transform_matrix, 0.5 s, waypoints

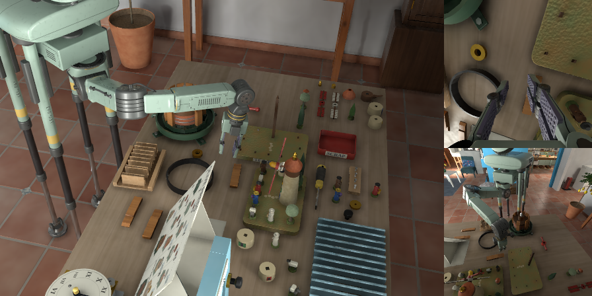R 716 205 74, -9 -13 -99, 71 68 -16, 36. Base. Camera 1572 -804 1251, -49 56 -66, 74 67 2
matrix: -0.695 0.714 -0.087 0.716 0.719 0.682 -0.135 0.205 -0.037 -0.156 -0.987 0.074; gripper: 0.036
base: 0.000 0.000 0.000

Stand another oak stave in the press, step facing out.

matrix: -0.546 0.828 0.129 0.769 0.800 0.561 -0.215 0.195 -0.250 -0.014 -0.968 0.046
